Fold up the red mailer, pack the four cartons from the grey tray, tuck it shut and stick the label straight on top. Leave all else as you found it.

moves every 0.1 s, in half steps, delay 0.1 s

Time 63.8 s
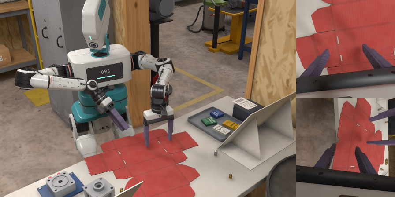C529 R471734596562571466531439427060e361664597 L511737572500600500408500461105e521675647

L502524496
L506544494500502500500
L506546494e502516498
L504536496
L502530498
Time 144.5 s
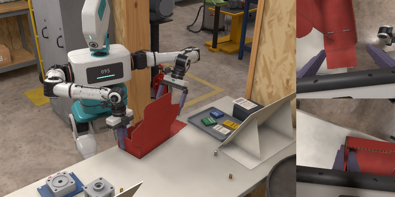C529 R470742571508599493567500574009e392674593 L522727626470588465425500566128e565687719

L479566454500502502500
L479560456500502500460e499506460
L489538468498502496460
L498512480498500494460
L502504486500500494460
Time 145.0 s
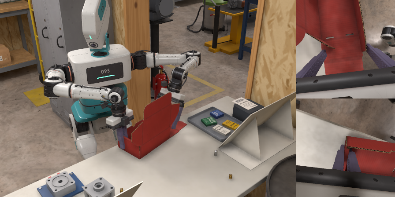C529 R470742571508599493567500575009e392674593 L518741616470589465426501568113e565689709

L504504484498500494460
L502504484498500494462
L502504484498498494500
L504502484498498494500
L500502484500500492500
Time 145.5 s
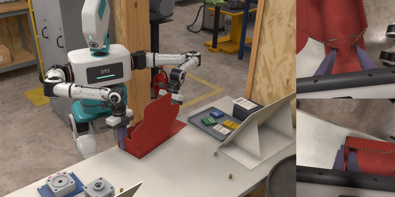C529 R470742571508599493567500574009e392674593 L518741613475590464426506567050e565689705

L490502478504498484500
L480502472508496478500
L475502468508496476500
L475502468508498478500
L472502470510498484500
